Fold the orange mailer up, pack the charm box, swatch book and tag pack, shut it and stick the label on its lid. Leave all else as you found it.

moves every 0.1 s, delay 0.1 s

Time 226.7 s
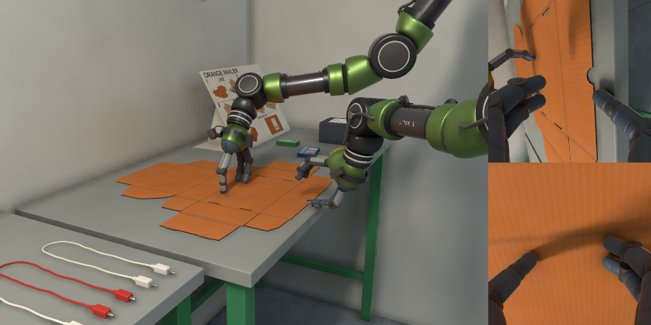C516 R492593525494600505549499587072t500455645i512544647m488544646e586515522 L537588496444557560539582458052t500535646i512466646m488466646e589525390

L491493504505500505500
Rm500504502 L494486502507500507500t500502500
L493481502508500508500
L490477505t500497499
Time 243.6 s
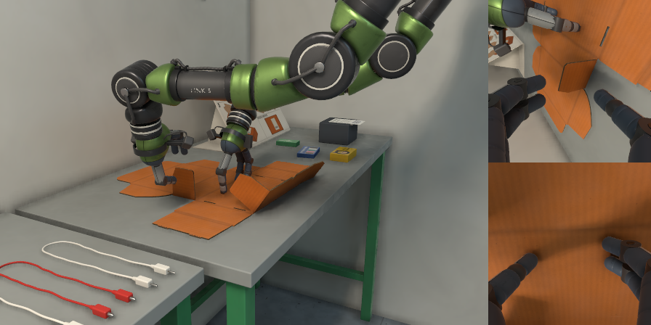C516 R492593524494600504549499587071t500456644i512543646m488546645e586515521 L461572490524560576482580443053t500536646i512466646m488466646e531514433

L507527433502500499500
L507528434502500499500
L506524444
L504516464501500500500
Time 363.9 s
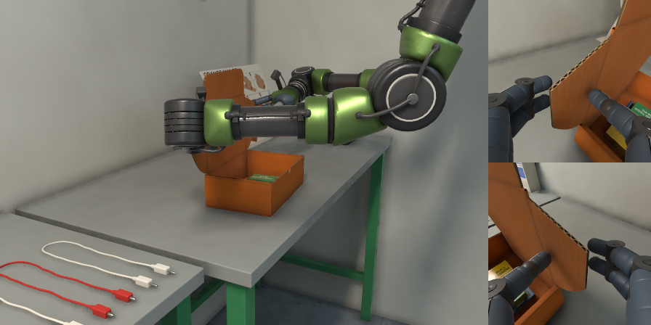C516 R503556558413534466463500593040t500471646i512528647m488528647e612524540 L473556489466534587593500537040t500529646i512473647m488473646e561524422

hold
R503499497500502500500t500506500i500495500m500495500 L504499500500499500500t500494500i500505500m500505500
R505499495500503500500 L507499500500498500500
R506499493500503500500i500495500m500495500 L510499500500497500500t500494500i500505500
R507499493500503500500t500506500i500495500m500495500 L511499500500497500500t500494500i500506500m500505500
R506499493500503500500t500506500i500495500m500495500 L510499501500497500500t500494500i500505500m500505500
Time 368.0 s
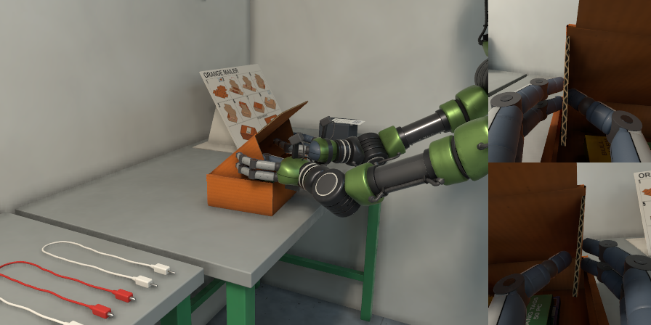C516 R524569535409490540540500591012t500492643i512522647m488520646e653528517 L499569491409489539540499592000t500503642i512488646m488488645e603528411

R554475470507497487500t500469502i500533497m500537498 Li500511496
R536474479507498487500t500477501i500524498m500529498 Lt500492496i500512495m500510496
R519478487505498489500i500506500m500508500
R509481492504499491500i500495501m500493501
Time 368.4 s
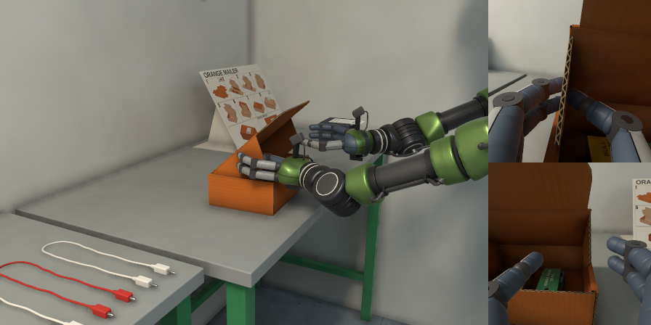C516 R542563525407500537537489592078t500458646i512552645m488554645e676520519 L500569491409489540540500592000t500504642i512489646m488488645e603528411

R506482493504499491500m500489502
R505482493504499492500 L500501500
R506482493504499492500
R505481494504499492500
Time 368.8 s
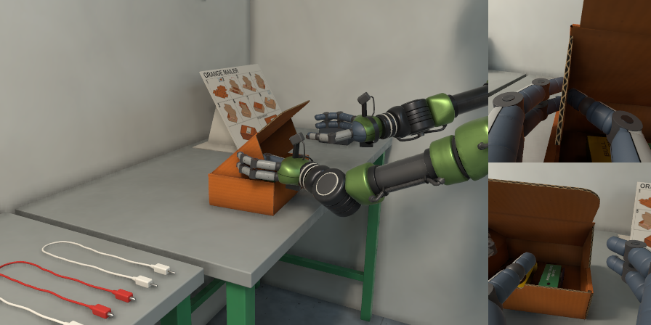C516 R545558522407508536534481592077t500453646i512548646m488548647e682517522 L500569491409489540540500592000t500504642i512489646m488488645e603528411

R502480494504499492500i500499500
R498478496504499491500
R495477498504499491500
R494477499505500490500
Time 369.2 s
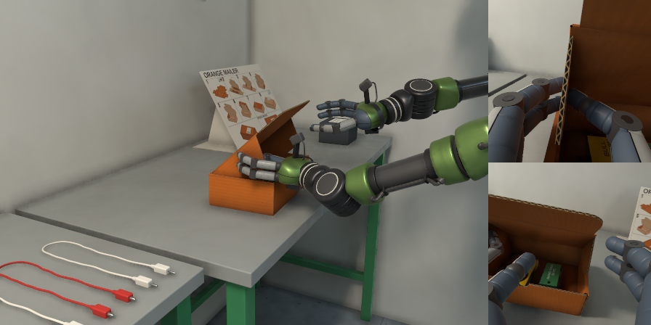C516 R545551520408515535530474592076t500453646i512547646m488547647e685515525 L500569491409489540540500592000t500504642i512489646m488488645e603528411

R494478499505500490500
R493476499505500490500
R488464497507498485500
R483450495509497479500
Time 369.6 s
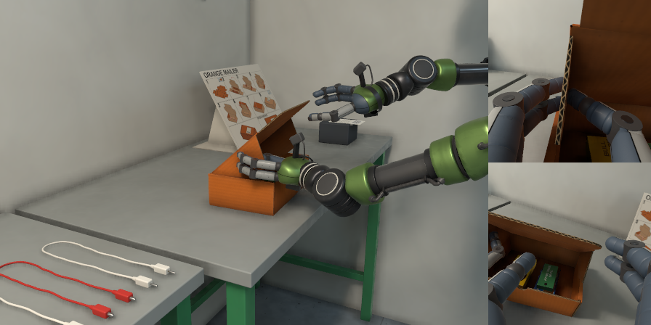C516 R543543519409523535526466590076t500453646i512547646m488547647e684516525 L500569491409489540540500592000t500504642i512489646m488488645e603528411

R474451494509496473500
R466462494508494469500
R458478492506492465500
R453491489504490463500
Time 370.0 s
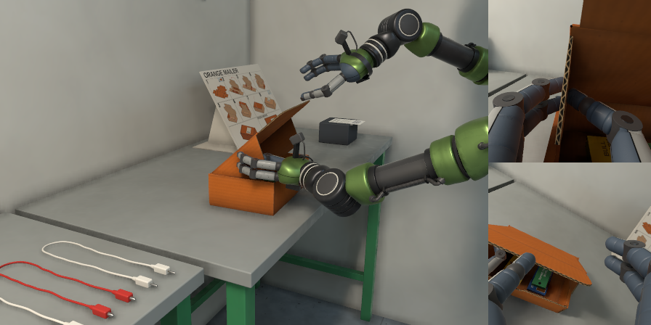C516 R535529517417544534510452587076t500453646i512547646m488547647e664525523 L500569491409489540540500592000t500504642i512489646m488488645e603528411

R459504487503491467500
R476518486501494478500
R492523487 Lt500492497i500511496
R502519492
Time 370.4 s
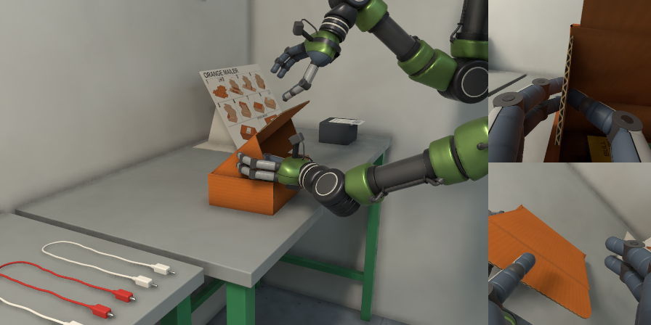C516 R522530513434570529484450585076t500453646i512547646m488547647e628529519 L500569491409489540540500592000t500504642i512489646m488488645e603528411

hold
R502503499
Lm500511495
hold
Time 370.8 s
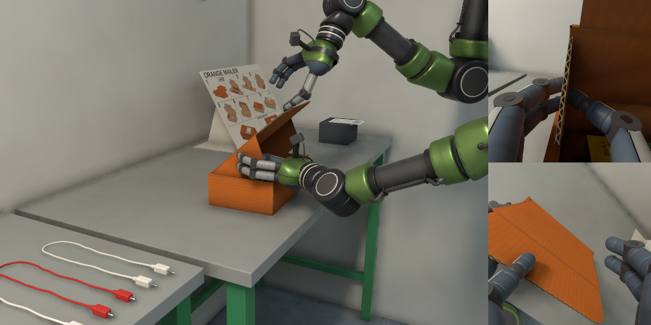C516 R522535511436572528482451585076t500453646i512547646m488547647e628529519 L500569491409489540540500592000t500504643i512489647m488488645e602528411

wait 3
R501500499
hold
Rt500499500
hold
hold
Lt500495498i500506498m500506498
Lt500499500i500501500m500501500
Rt500499499 L501500499t500501500i500499500m500499500
Lt500503500i500497500m500497500
Lt500504500i500496500m500496500
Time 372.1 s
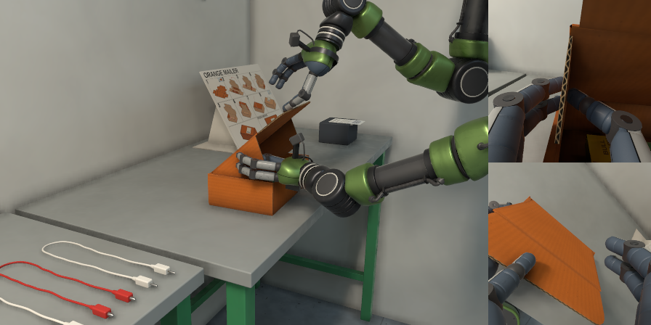C516 R522535511436572528482451585076t500453646i512547646m488547647e628529519 L500569491409489540540500592000t500505643i512488647m488487646e603528411

Rt500499500 Lt500511500i500493499m500492500
Lt500520502i500486500m500484501
Lt500519502m500487501
Li500491500m500493500
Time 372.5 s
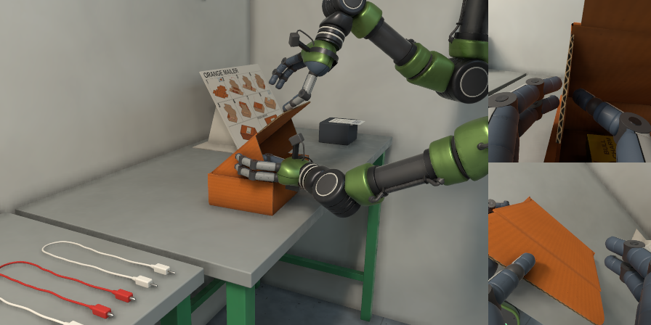C516 R522535511436572528482451585077t500453645i512547646m488547647e628529519 L500569491409490540540500592018t500515644i512481646m488480646e603528411

Lm500498501
Rt500499501
Lt500501500
Lt500501500
Rt500499500 L502500500m500500499
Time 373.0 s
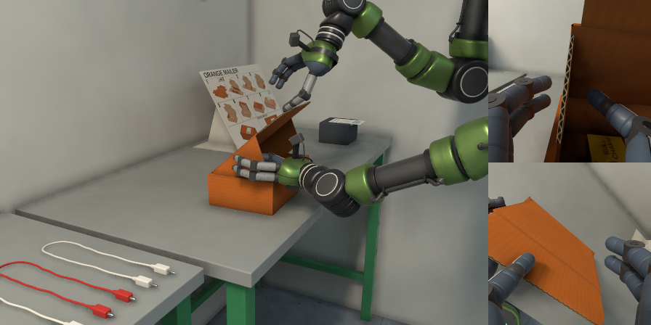C516 R522535511436572528482451585077t500452646i512547646m488547647e629529519 L500569491409490540540500592039t500528645i512472647m488472647e603528411

L511498496499501499500
L530494487497502495500
L544491477495502489500
L548488470492502481500
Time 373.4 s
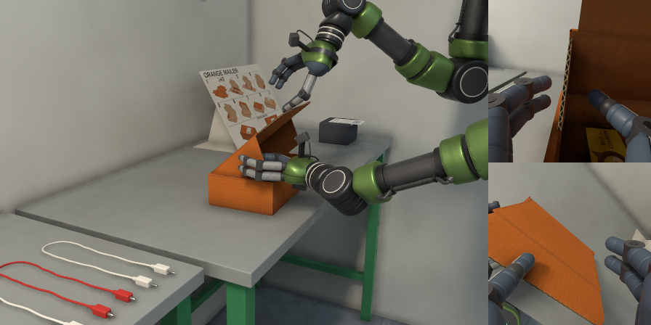C516 R522535511437572528481451585077t500452646i512547646m488547647e629529519 L505569489409494541541500591040t500529645i512472647m488472646e606528408

L537486468490500477500
L516487471489497475500
L498490475489495474500
L488493477489494474500
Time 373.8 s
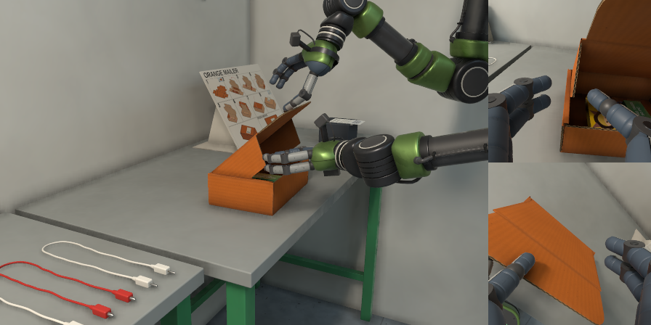C516 R522535510436572528482451585077t500452646i512547646m488547647e629529519 L516565479411522540541499591040t500529645i512472647m488472646e623521397

R501500500 L484495478489495473500
R508506498502501502500t500500499 L471491481487497469500
R517515495505503504500 L454487483483499463500
R523522493506505505500 L441485488481502459500
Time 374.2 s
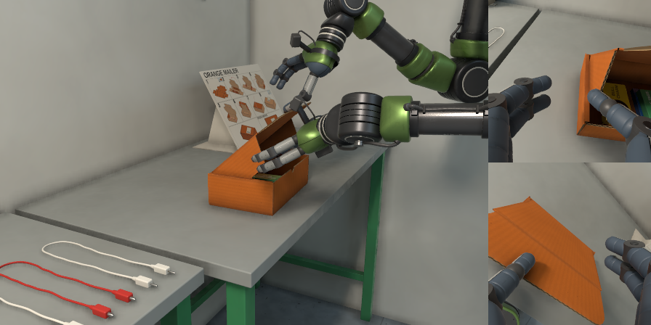C516 R523536510436571529483450585077t500453645i512547646m488547647e629529519 L509563474422553533538498592040t500529645i512472647m488472646e626521403

R524524493506506505500 L437485495480504458500
R523524493501510504500 L441485509480501462500
R522525495489519503500 L454488533479490472500
R521527496477529503500t500499501 L471492557478479482500
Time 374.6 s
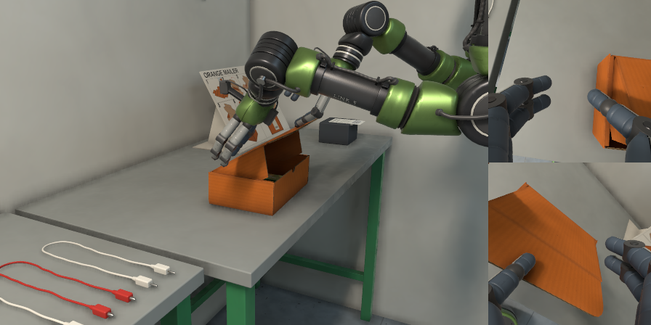C516 R530544508436566538493446584076t500453645i512547646m488547647e642529521 L489560473455587519540501591040t500529645i512472647m488472646e592529418

R522528498469535504500 L488497575478473490500
R523528498465537504500 L498499583479472495500
R522528499465538503500t500498500 L503501585480472497500
R519530498467534500500t500498500 L504505582481473497500
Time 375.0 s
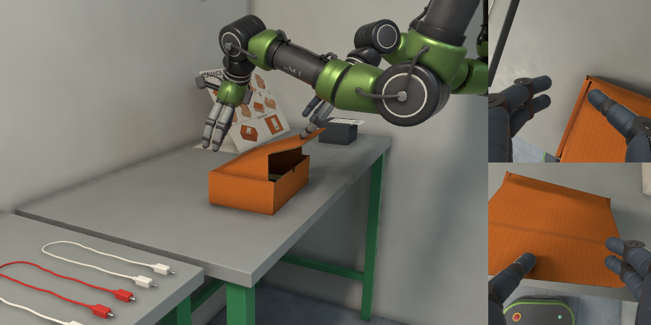C516 R538553507448577536531477592076t500453646i512547646m488547647e652528524 L484559496467593484514522597040t500529645i512472647m488472646e568525435

R513533498473524491500 L507515571483476497500
R509536498479512483500 L511526555486481498500
R504537498483504479500t500501500 L515537530491488499500
R502533498486501480500 L515541509
